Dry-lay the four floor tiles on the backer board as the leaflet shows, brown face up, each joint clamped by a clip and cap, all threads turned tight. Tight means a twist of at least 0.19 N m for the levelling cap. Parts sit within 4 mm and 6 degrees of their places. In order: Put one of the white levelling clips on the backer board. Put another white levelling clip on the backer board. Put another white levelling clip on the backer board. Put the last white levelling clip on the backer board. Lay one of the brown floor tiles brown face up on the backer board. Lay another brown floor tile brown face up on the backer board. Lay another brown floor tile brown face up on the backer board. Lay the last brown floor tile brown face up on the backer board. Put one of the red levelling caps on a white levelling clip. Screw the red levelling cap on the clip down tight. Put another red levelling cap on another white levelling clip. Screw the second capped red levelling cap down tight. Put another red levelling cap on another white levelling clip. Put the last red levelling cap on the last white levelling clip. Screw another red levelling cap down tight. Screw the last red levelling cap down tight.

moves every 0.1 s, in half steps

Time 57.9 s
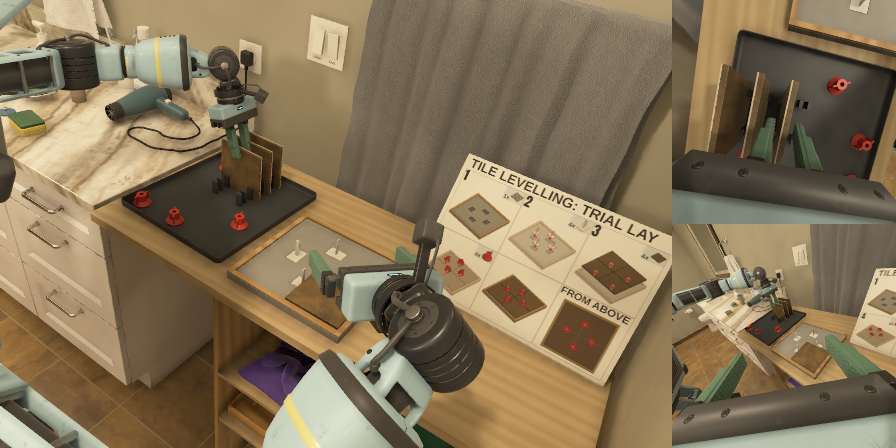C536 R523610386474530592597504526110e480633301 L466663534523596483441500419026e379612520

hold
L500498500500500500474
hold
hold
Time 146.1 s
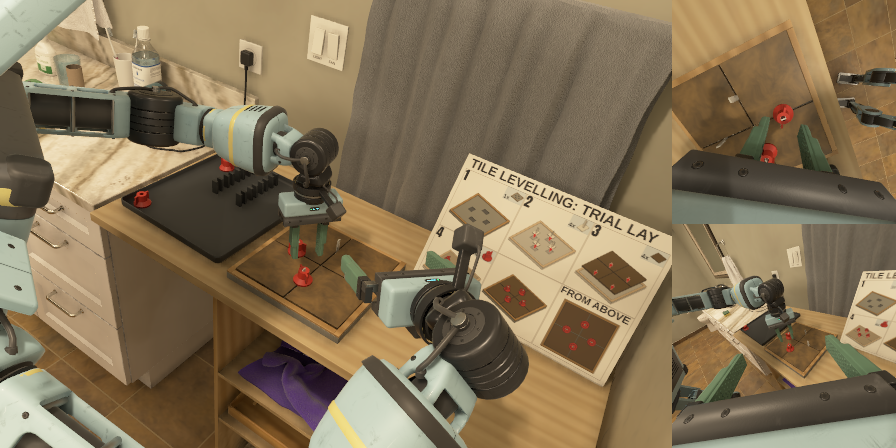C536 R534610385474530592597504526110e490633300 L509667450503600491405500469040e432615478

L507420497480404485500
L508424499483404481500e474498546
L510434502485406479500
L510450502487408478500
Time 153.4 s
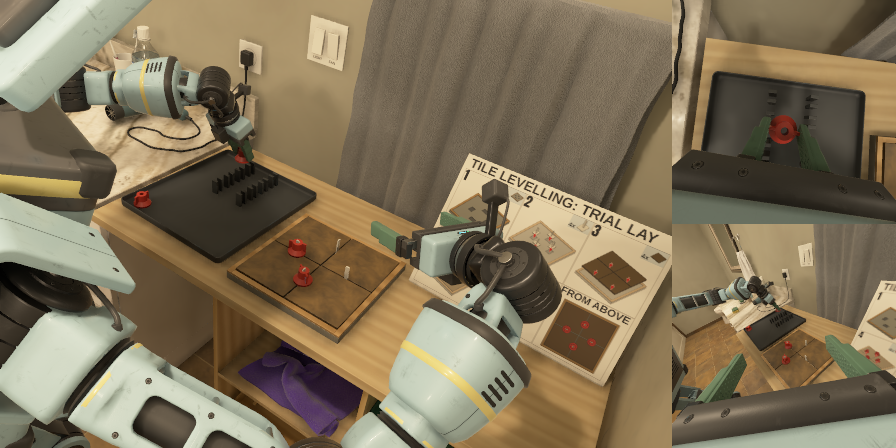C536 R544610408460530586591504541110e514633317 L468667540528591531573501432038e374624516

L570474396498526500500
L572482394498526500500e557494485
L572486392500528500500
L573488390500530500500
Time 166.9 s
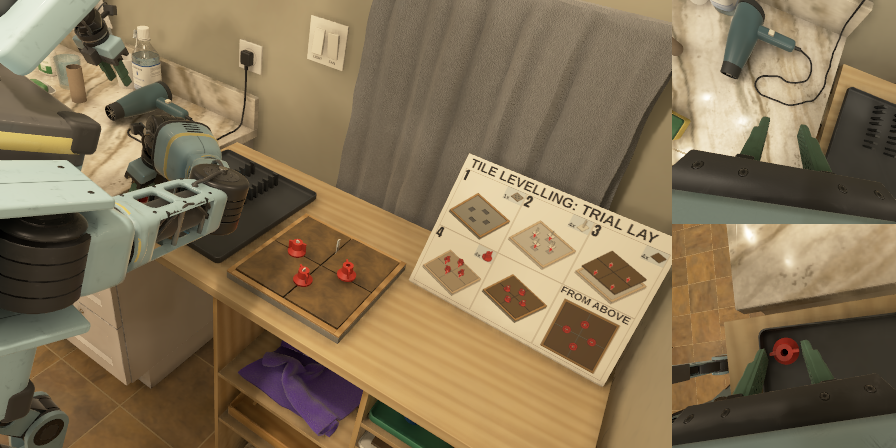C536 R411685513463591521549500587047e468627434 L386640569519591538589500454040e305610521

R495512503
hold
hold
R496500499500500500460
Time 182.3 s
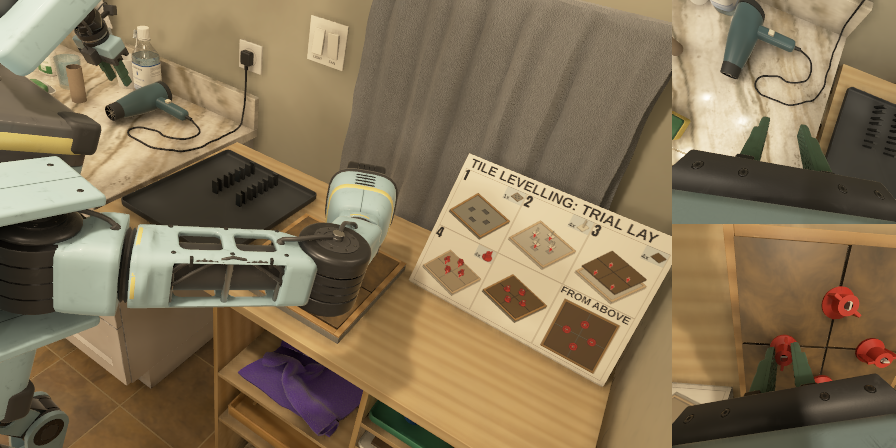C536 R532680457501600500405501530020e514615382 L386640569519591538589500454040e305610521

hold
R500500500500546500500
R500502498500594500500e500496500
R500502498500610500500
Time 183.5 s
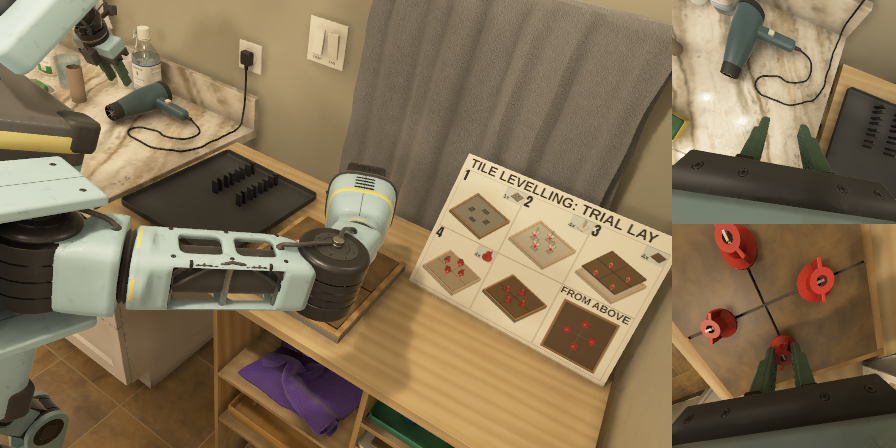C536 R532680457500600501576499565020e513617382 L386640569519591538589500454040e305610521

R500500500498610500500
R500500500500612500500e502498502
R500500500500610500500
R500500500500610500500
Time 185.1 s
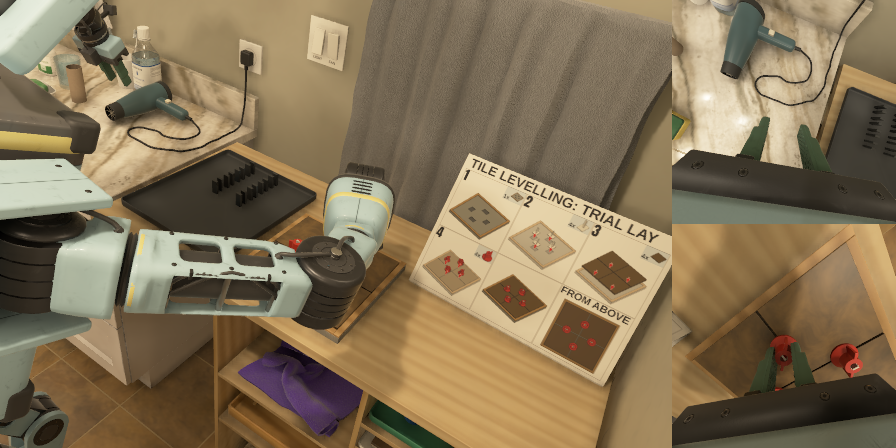C536 R532680457501600500411501454020e512621382 L386640569519591538589500454040e305610521

R502500500500604500500
R502500500500564500500
R502500500500522498500
hold
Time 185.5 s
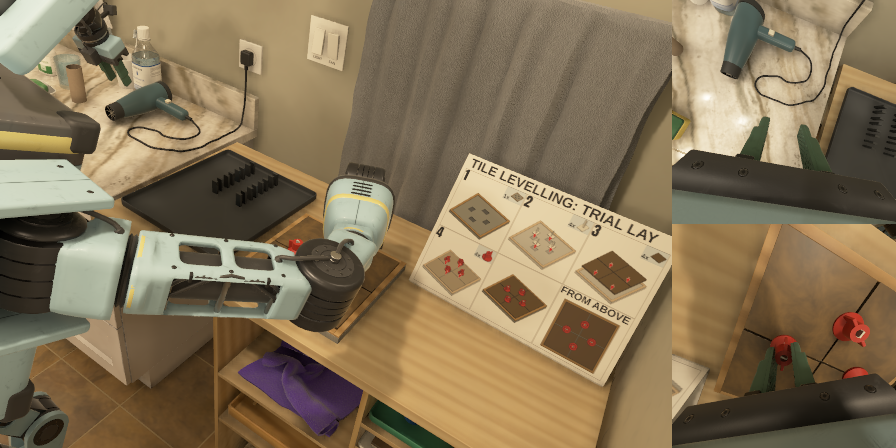C536 R532680457501600500400501491020e512622382 L386640569519591538589500454040e305610521

hold
R502500500500500500524
hold
hold
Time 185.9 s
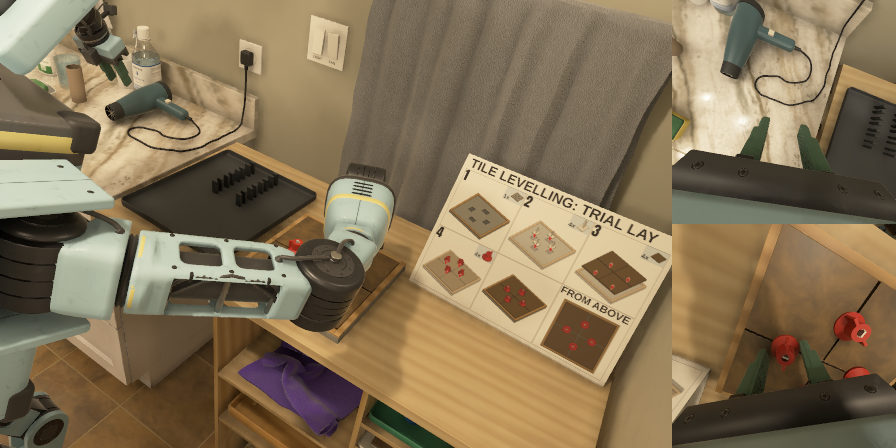C536 R532680457501600500400501492044e512622382 L386640569519591538589500454040e305610521

R498500500
R498500500500490500500
R500500500500452500500
R500500500500412500500
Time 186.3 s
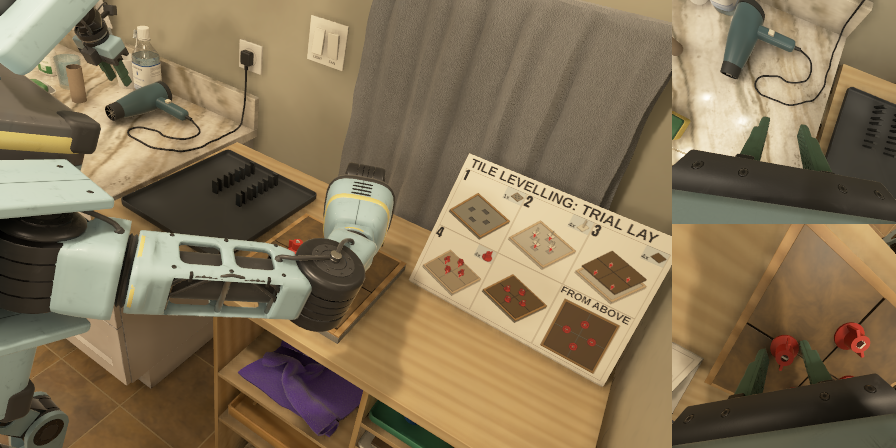C536 R532680457501600500405501468044e512622382 L386640569519591538589500454040e305610521

R500500500500394500500
R500500500500388500500
R500500500500388500500
R498500500500388500500e504488501
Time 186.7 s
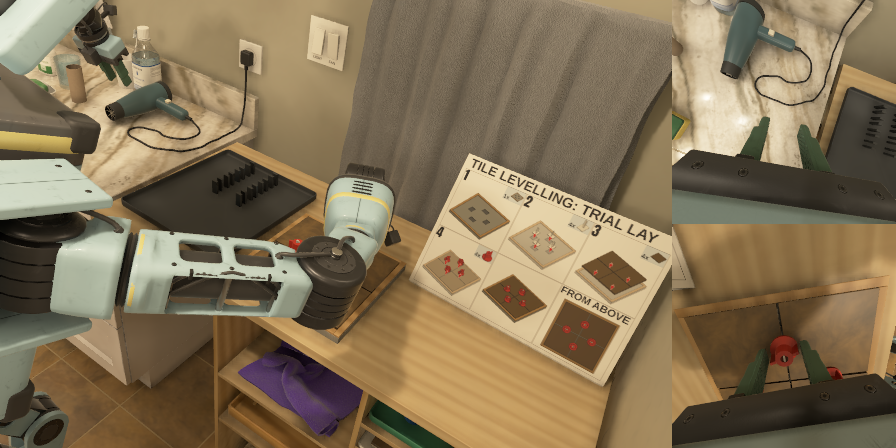C536 R532680457501600500460501408044e513621382 L386640569519591538589500454040e305610521

R498500502500388500500
R500498500500388500500
R500500500500388502500
R500500500500388502500
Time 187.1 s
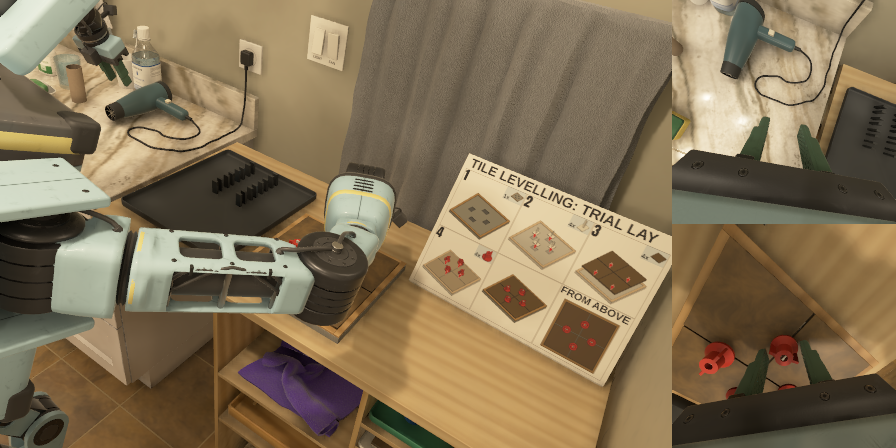C536 R532680457501600500533500406044e513619382 L386640569519591538589500454040e305610521

R500500500500390500500
R500500500500390500500
R500500500500388500500
R500500500502388500500
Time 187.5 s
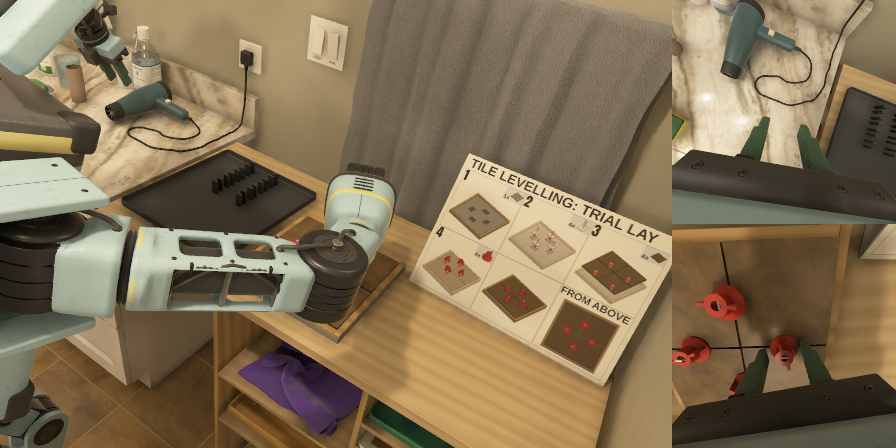C536 R532680457501600500596499471044e513618382 L386640569519591538589500454040e305610521

R500500498502390500500
R500500498500388500500
R500500500500388500500
R500500500500388500500
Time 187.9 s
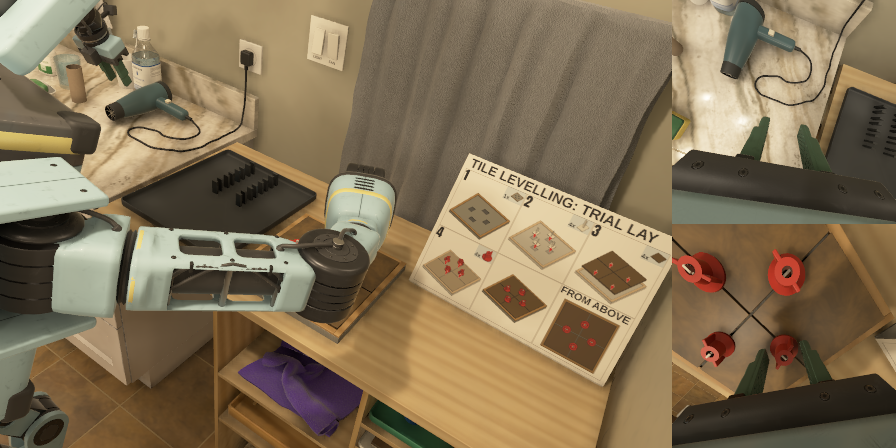C536 R532680457501600501585499552044e513617382 L386640569519591538589500454040e305610521

R500500500500390500500
R500500500500388500500e502488502
R500500500500390500500
R502500500500390500500
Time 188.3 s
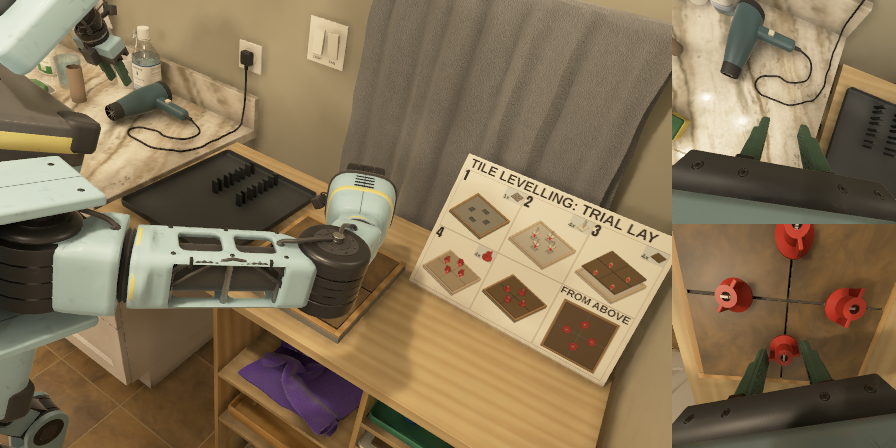C536 R532680457501600501528499596044e514615382 L386640569519591538589500454040e305610521

R500502498498390502500
R500500500500390500500
R500500500500390500500
R500500500500388500500
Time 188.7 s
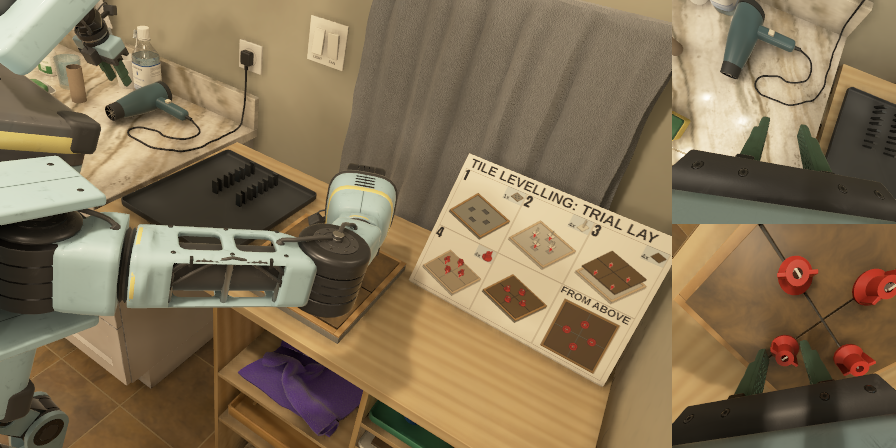C536 R532680457501600500439500579044e514615382 L386640569519591538589500454040e305610521

R500500502500388500500
R500500500500396500460
R500500500500434500460
R500498500500478500460
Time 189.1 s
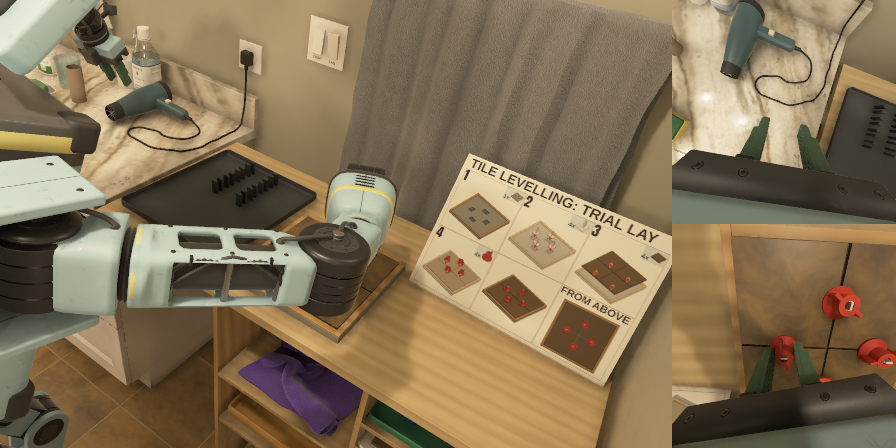C536 R532680457501600500405501530023e514615382 L386640569519591538589500454040e305610521

R500498500500496500473
R500500500500500500500
hold
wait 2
R500500500500546500500
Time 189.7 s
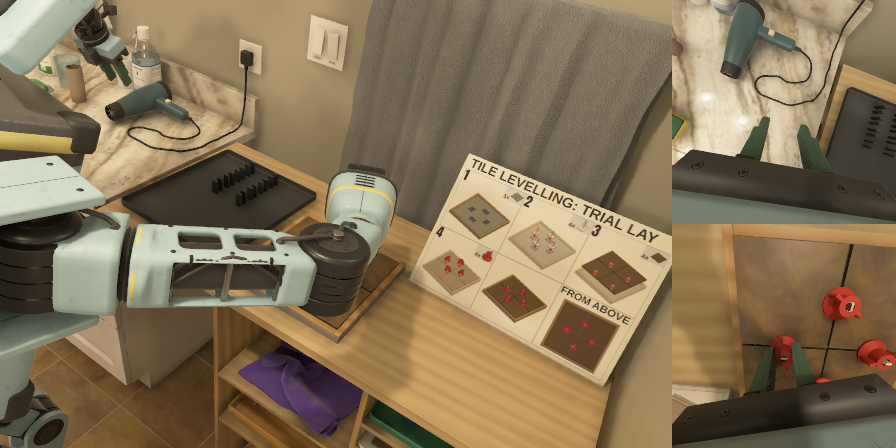C536 R532680457501600500405501530022e514615382 L386640569519591538589500454040e305610521

R500500500500594500500
R500502500500610500500
R500502500500612500500e500498500
R502502500500612500500
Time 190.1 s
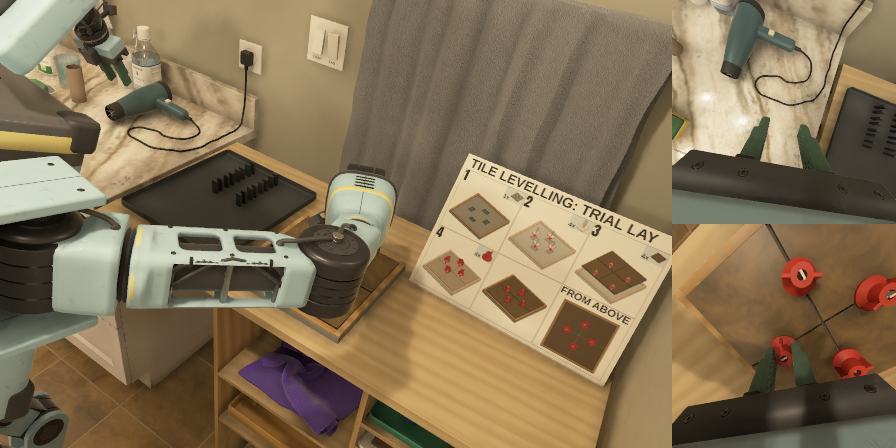C536 R532680457500600500452500588022e514615382 L386640569520591538589500454040e305610521

R502500498500610500500
R500500498500612500500
R500500498498612500500
R500500500498612500500
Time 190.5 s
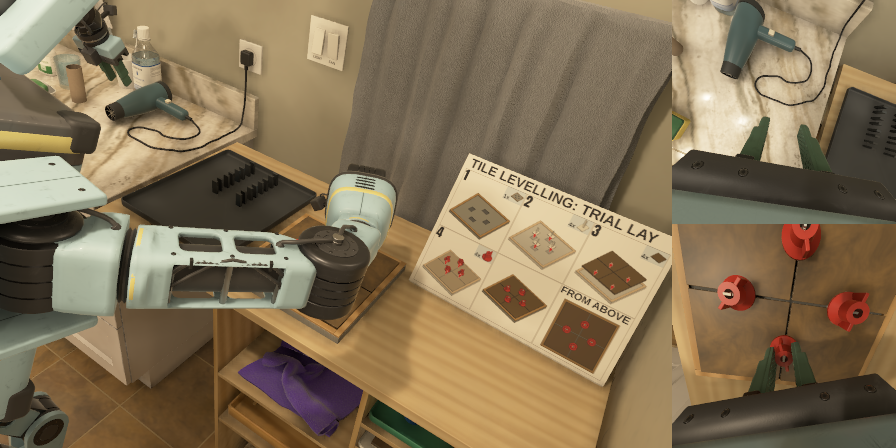C536 R532681457500600501523499597022e513616382 L386640569519591538589500454040e305610521

R500500500500612498500
R500500500500612498500
R500500498500610500500
R500500498500610500500
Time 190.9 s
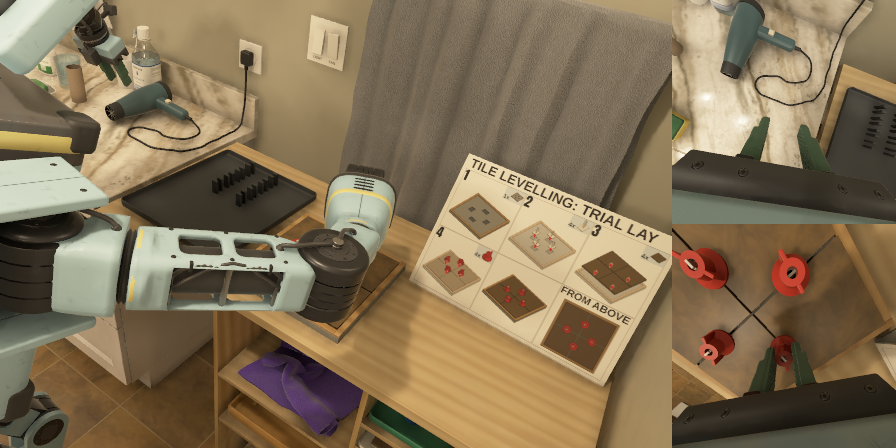C536 R532681457501600501588499548022e513617382 L386640569519591538589500454040e305610521

R500500498498612500500e500498502
R500500500498612500500
R500500500500612500500
R500500500500610500500
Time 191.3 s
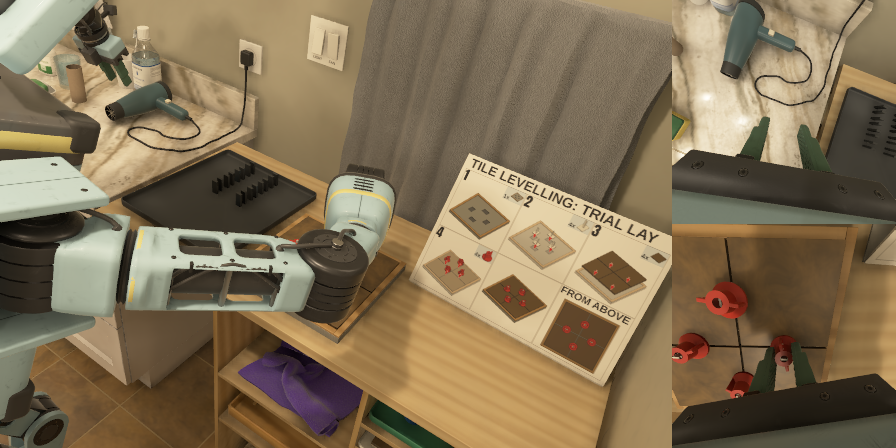C536 R532681457501600501590500457022e513618382 L386640569519591538589500454040e305610521

R500500500500612500500
R500500500498612500500
R500500500500612500500
R500500500500610500500
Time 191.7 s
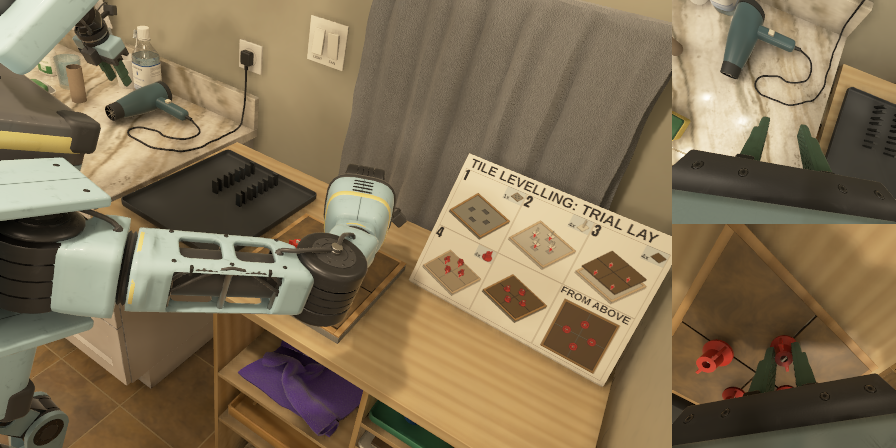C536 R532681457501600501527500404022e513620382 L386640569519591538589500454040e305610521

R500500500500610500500
R500500500500612500500e502498502
R500500500500610500500
R502500500500612500500
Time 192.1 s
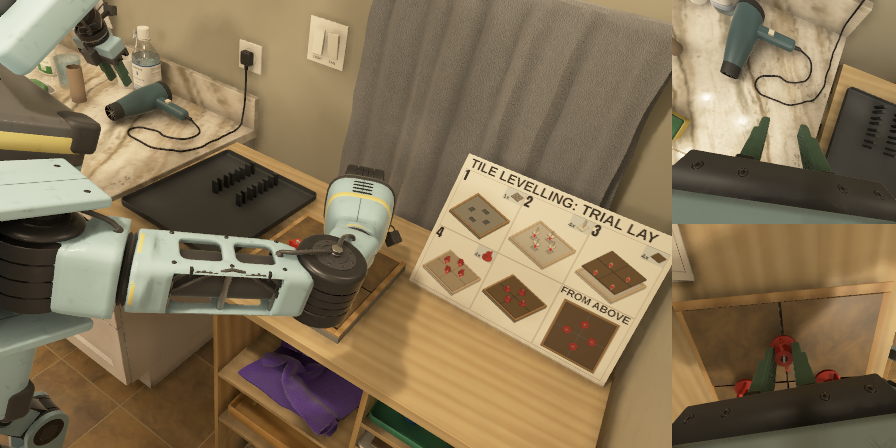C536 R532681457501600501447501415022e513620382 L386640569519591538589500454040e305610521

R502500500500612500500
R502500500500612500500
R502500500500604500500
R502500500500566500500
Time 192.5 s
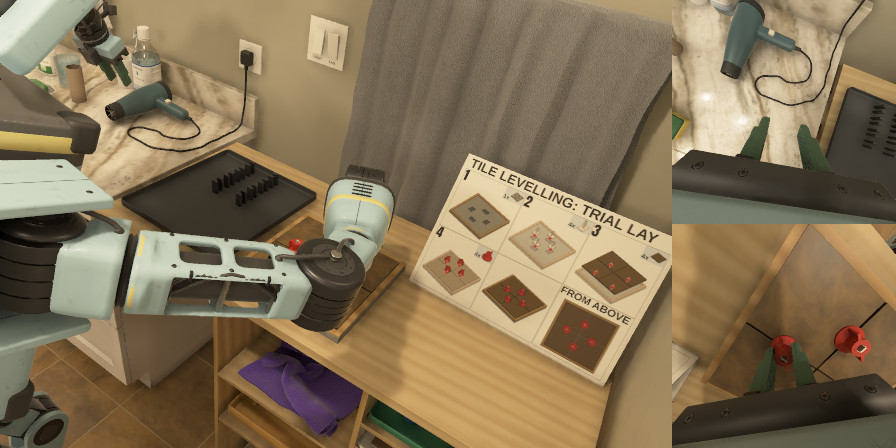C536 R532681457500600500404500473022e512622382 L386640569520591538589500454040e305610521

hold
hold
hold
R502500500500500498522
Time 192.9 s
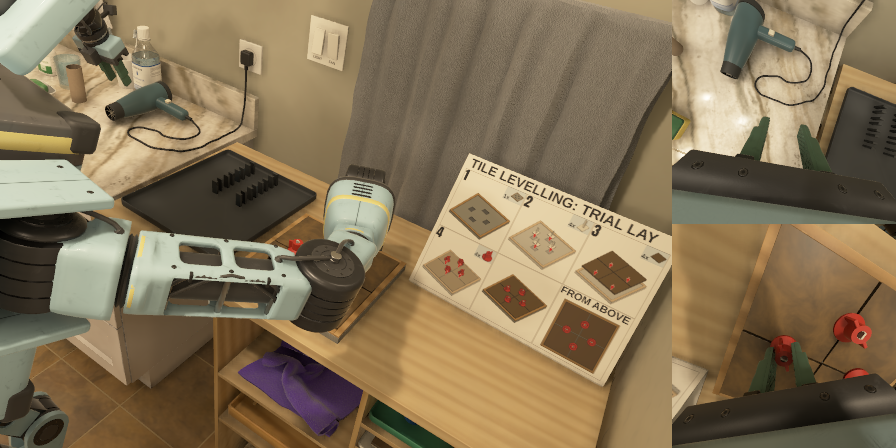C536 R532681457500600500400500491022e512622382 L386640569519591538589500454040e305610521

hold
hold
hold
hold
hold
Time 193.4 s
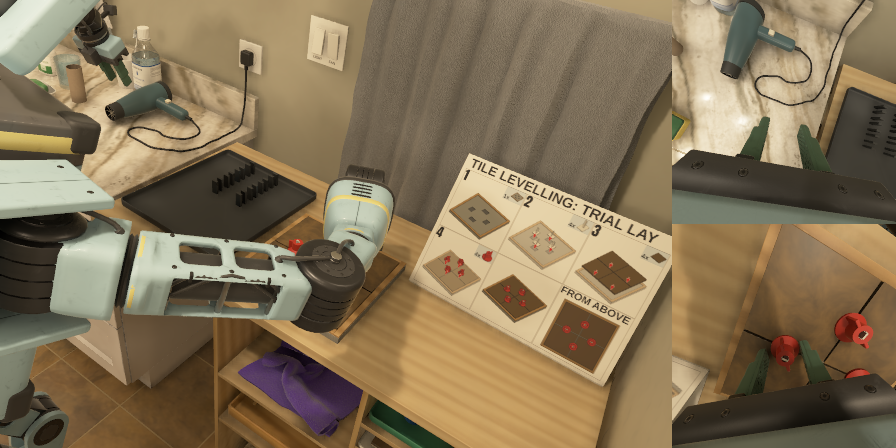C536 R532681457501600500400501491044e512622382 L386640569519591538589500454040e305610521

R500500500500474500500
R500500500500430500500
R500498500500400500500
R500500502500390500500
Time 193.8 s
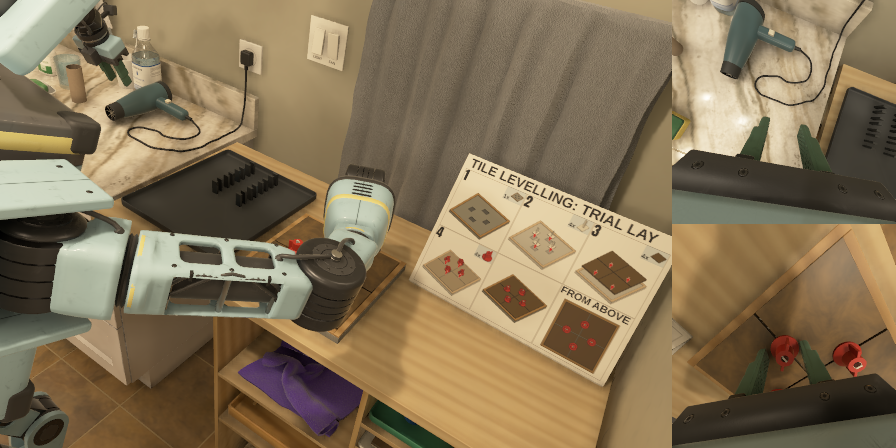C536 R532681457501600501420501441044e512621382 L386640569519591538589500454040e305610521

R500500502500388500500
R498500500500388500500
R498500500500390500500
R500500500500390500500
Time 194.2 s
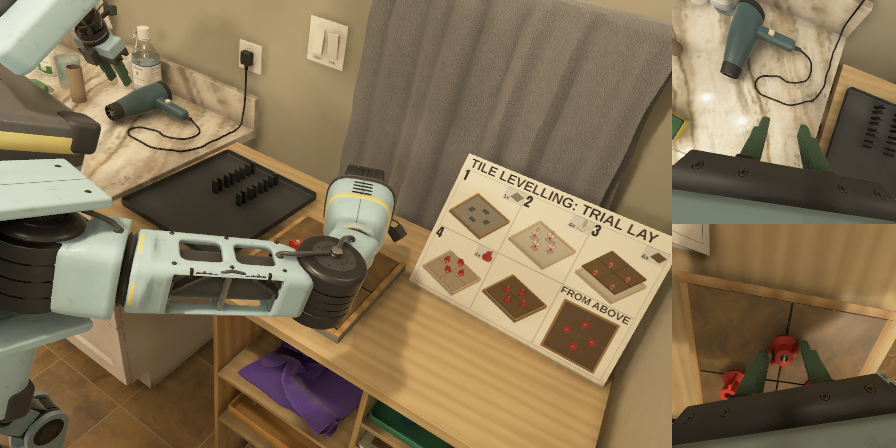C536 R532681457501600501491501400044e513620382 L386640569519591538589500454040e305610521

R500500500500388500500
R500500500500390500500
R500500500500390500500
R500500500500388500500e502488500
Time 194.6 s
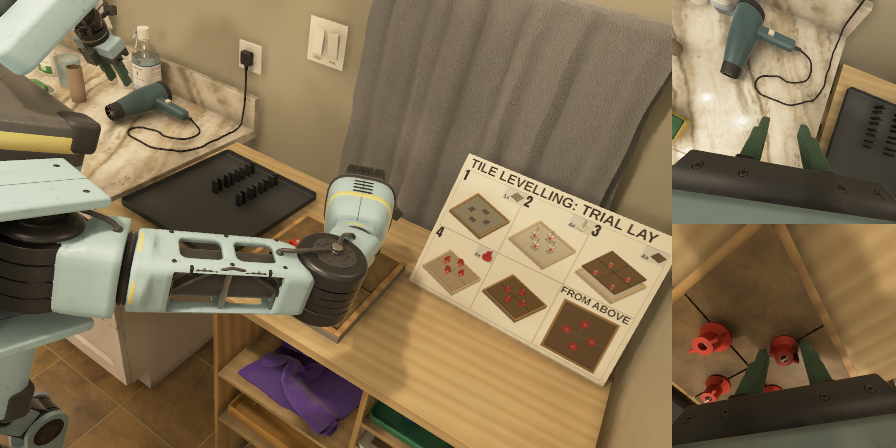C536 R532681457501600500568500427044e513619382 L386640569519591538589500454040e305610521

R498500498500388500500
R500500498500388500500
R500500500500390500500
R500500500500390500500
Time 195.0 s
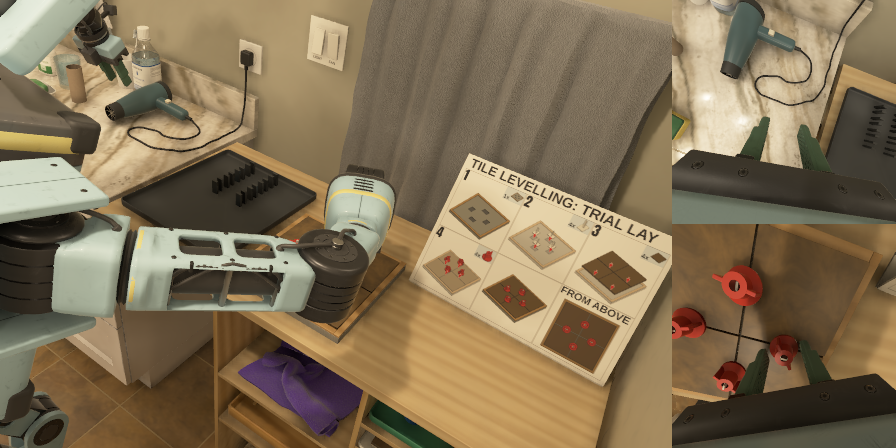C536 R532681457501600500600499503044e513618382 L386640569519591538589500454040e305610521

R500500500500388500500
R500500500500390500500
R500500500500390502500
R500500500500388502500
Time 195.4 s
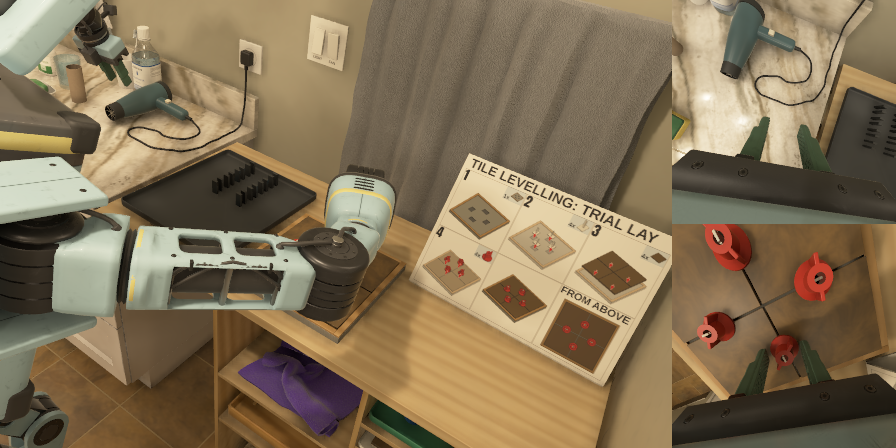C536 R532681457500600500565500576044e513617382 L386640569519591538589500454040e305610521

R500500500500390500500
R502500500500390500500
R502500500500390500500
R500500500500388500500
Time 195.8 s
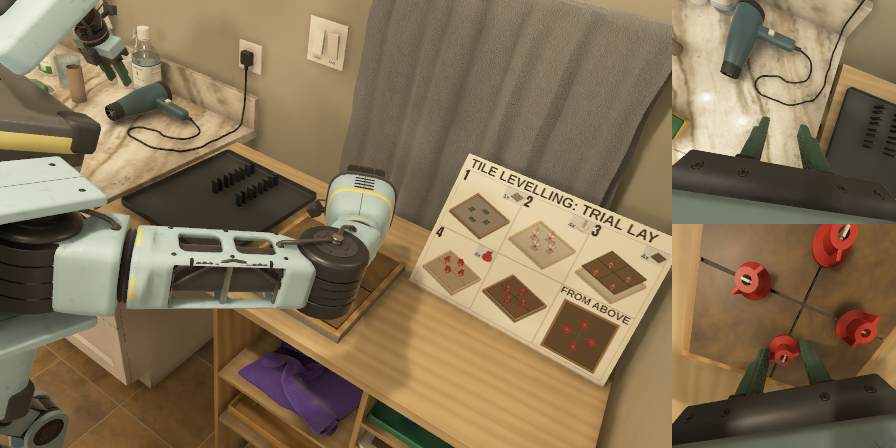C536 R532681457501600500486500599044e513616382 L386640569519591538589500454040e305610521

R500500500500388500500
R500500500500390500500
R500500500500388502500e502490502
R500500500500388502500
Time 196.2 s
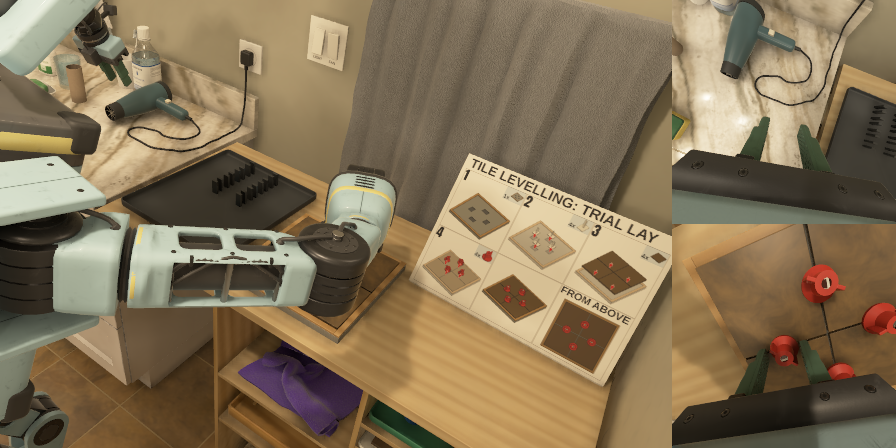C536 R532681457500600500417500556044e514615382 L386640569519591538589500454040e305610521

R500500500500414500460
R500500500500460500460
R500500500500490500460
R500500500
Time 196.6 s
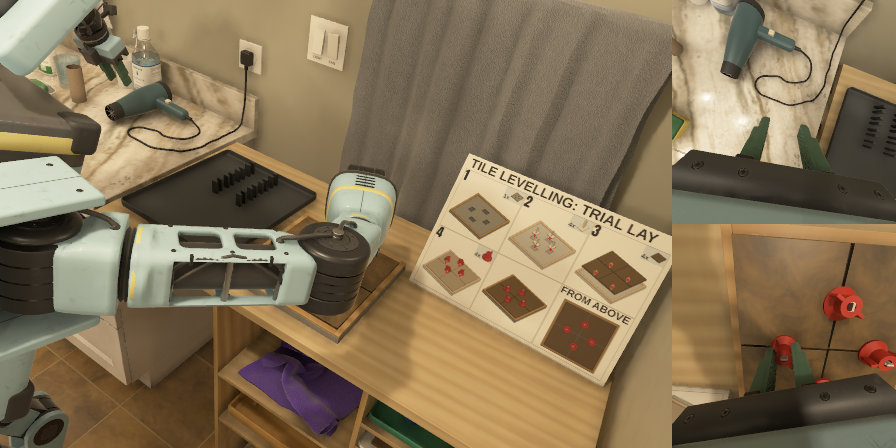C536 R532681457501600500405501530021e514615382 L386640569519591538589500454040e305610521

hold
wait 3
R500502500500544500500
R500502500500590500500
R500502500500608500500
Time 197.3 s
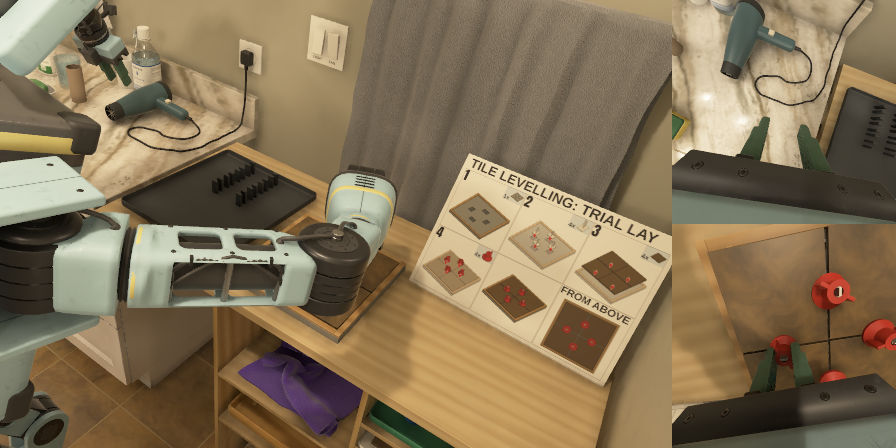C536 R532681457500600500420500560020e514615382 L386640569519591538589500454040e305610521

R500502500500606500500
R500502500500606500500
R500502498500608500500
R500502498500608500500
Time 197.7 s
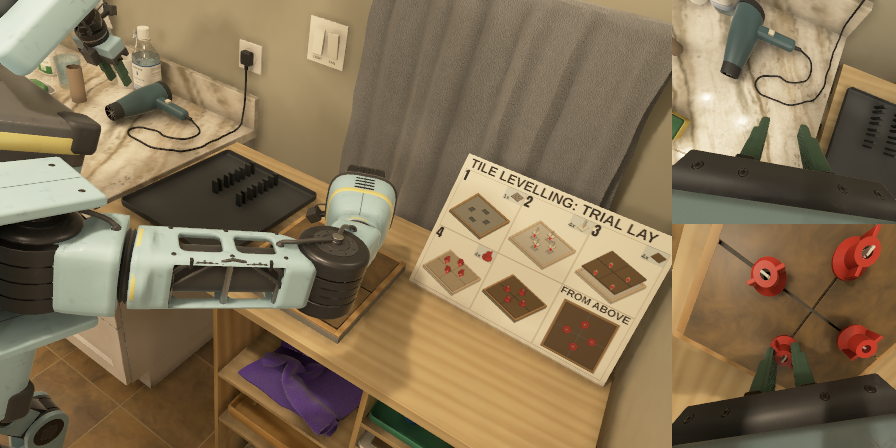C536 R532681457500600500487500599020e513616382 L386640569519591538589500454040e305610521

R500502500498608500500
R500502500498608500500e500498502
R500502500500608498500
R500502498500608498500
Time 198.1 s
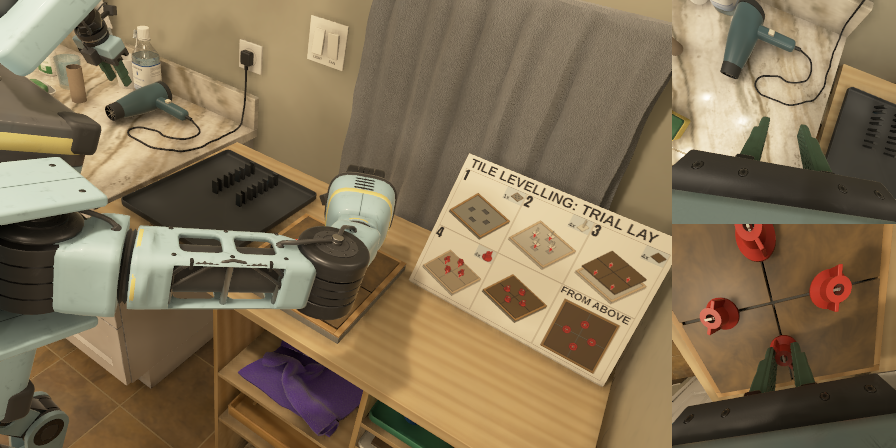C536 R532681457501600500564499577020e513617382 L386640569519591538589500454040e305610521

R500502498500606500500
R500502500500608500500
R500502500500606500500
R500502500500608500500
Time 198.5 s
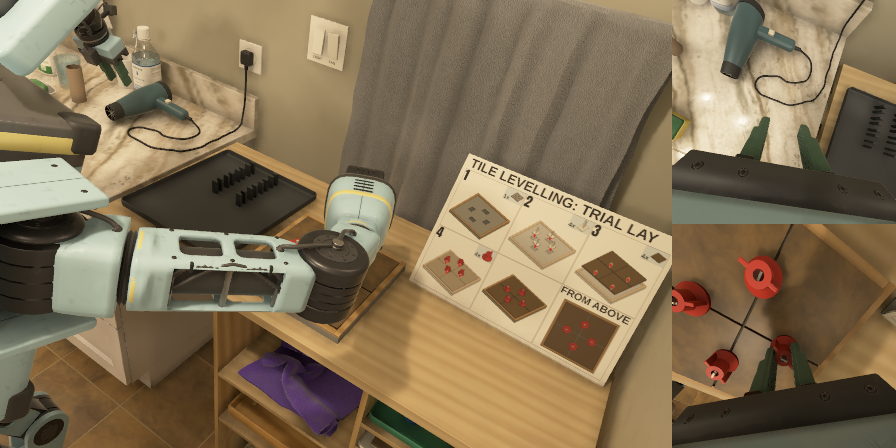C536 R532681457501600501600499508020e513618382 L386640569519591538589500454040e305610521

R500502500498606500500
R500502500498590500500
R500502500498570500500
R500502500498540500500
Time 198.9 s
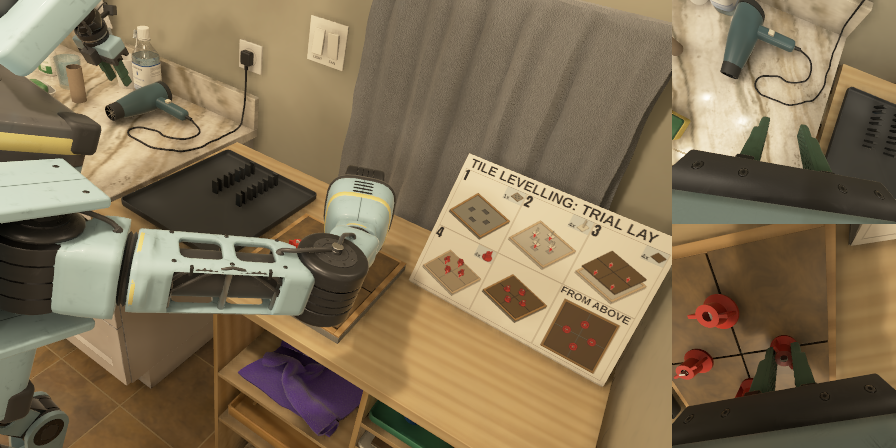C536 R532681457501600501583500445020e513619381 L386640569519591538589500454040e305610521

hold
hold
R500502500498504500524
hold
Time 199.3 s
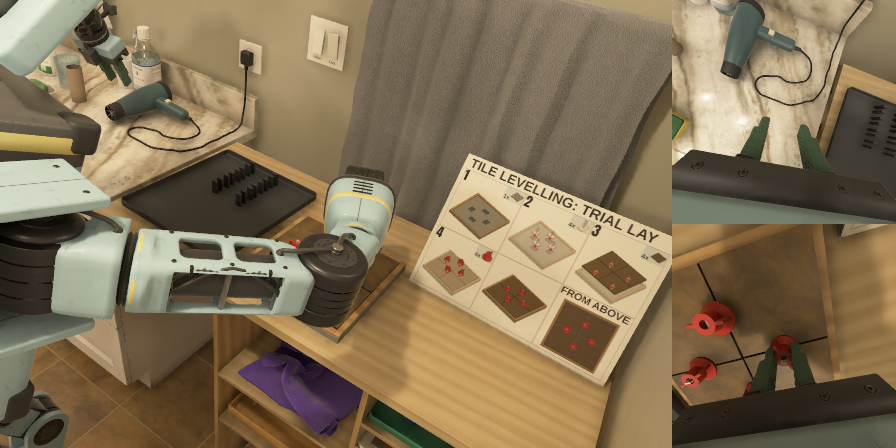C536 R532681457501600501580500440023e513619382 L386640569519591538589500454040e305610521

hold
hold
R500494500
R500474500500494500500
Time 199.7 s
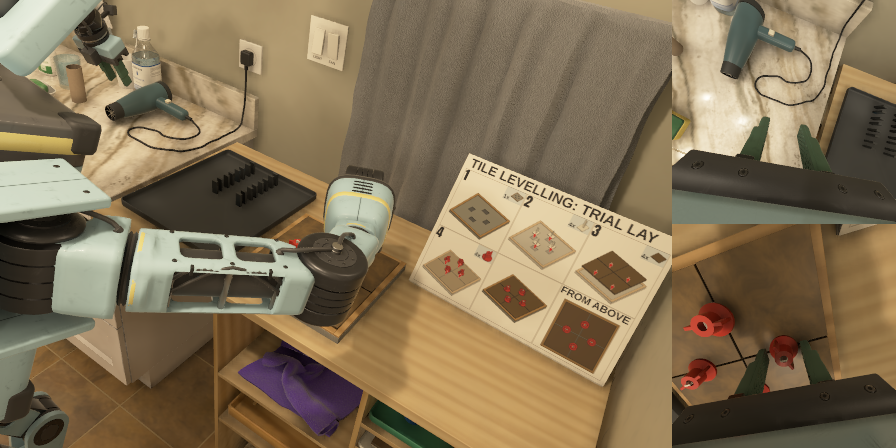C536 R532681457501600500579499439044e513619382 L386640569519591538589500454040e305610521

R500446502502482500500e507468497
R501420504500448500500
R501406508500410500500
R497412520500392502500
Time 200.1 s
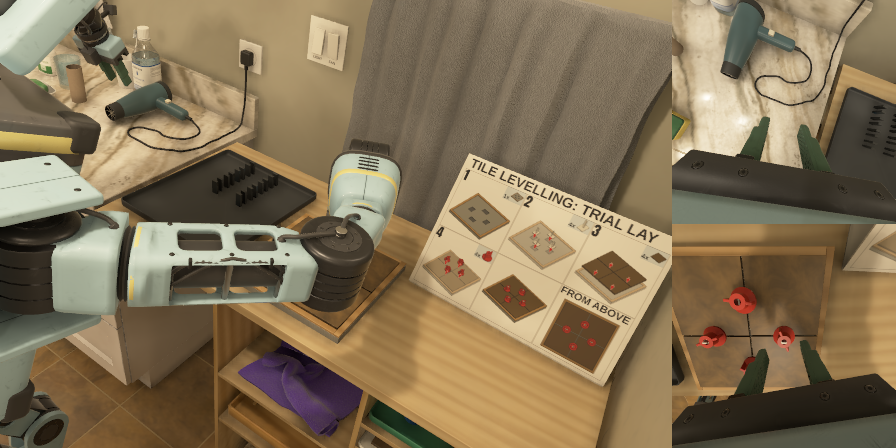C536 R532666458501600501597499474044e514611382 L386640569519591538589500454040e305610521

R493428533500390500500
R490466551500390500500
R488502563498392500500
R488536563498394500500
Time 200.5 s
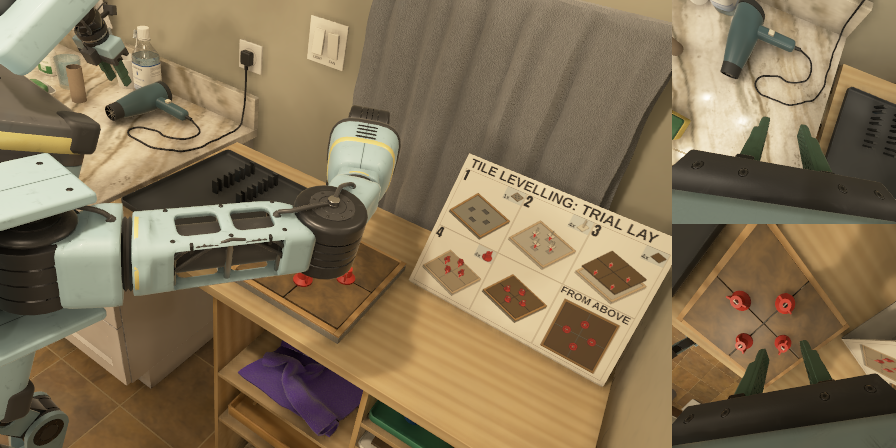C536 R530657468500600500584499554044e511607393 L386640569519591538589500454040e305610521

R488556559500396500500
R491562545500412500500
R495554532502436500500
R497536516502464500500
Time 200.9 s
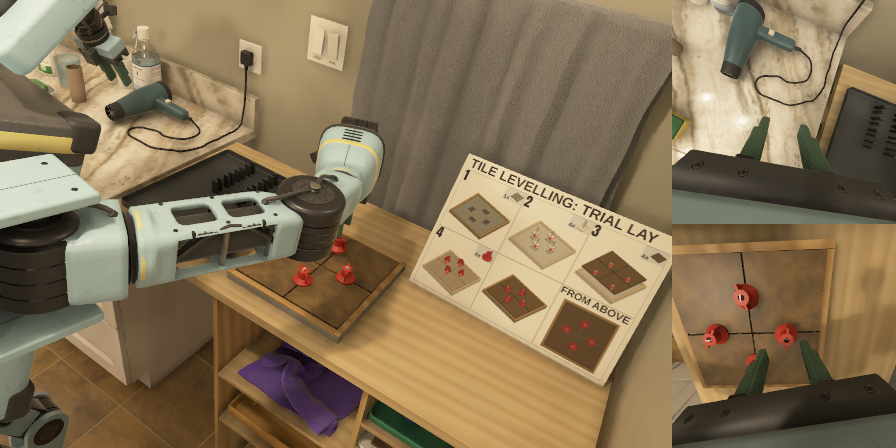C536 R528669478500600500534500594044e505611404 L386640569519591538589500454040e305610521

hold
hold
R500500500500500500500
hold
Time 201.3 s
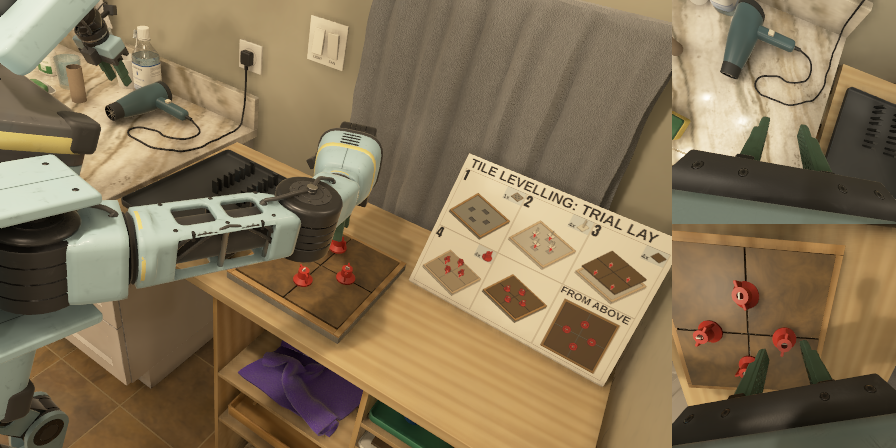C536 R527671479500600500529500596044e504612405 L386640569520591538589500454040e305610521

hold
R500520500500506500496
R500538500500512498500
R500542500
